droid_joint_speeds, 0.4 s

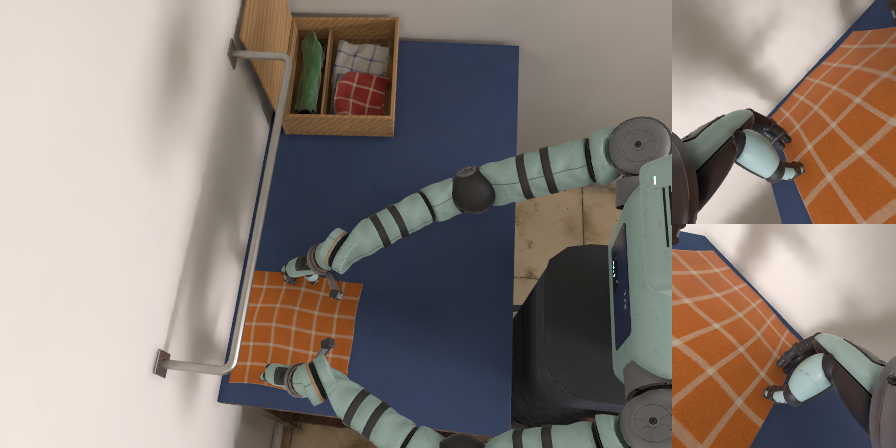R joints 72 9 -41 37 43 -65 60, 698 -46 28, -1 3 -100, 100 -2 -1, 30, tips 13 18 105, 18 61 106, 4 61 105. L joints 69 29 -51 49 61 -59 51, 706 169 31, 0 -4 -100, -100 3 0, 30, tips 13 -18 105, 18 -60 105, 3 -60 105. Torso joints 227. Base. Camera 453 345 1364, 13 -37 -92, -99 -12 -9

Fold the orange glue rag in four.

[0.04, -0.08, -0.02, -0.26, -0.04, 0.21, -0.11, 0.63, 0.000, 0.000, 0.000, 0.000, 0.000, 0.000, 0.000, 0.000, 0.000, 0.00, -0.09, -0.01, -0.20, -0.03, 0.14, -0.11, 0.63, 0.000, 0.000, 0.000, 0.000, 0.000, 0.000, 0.000, 0.000, 0.000, 0.000, 0.000, 0.000, 0.000]
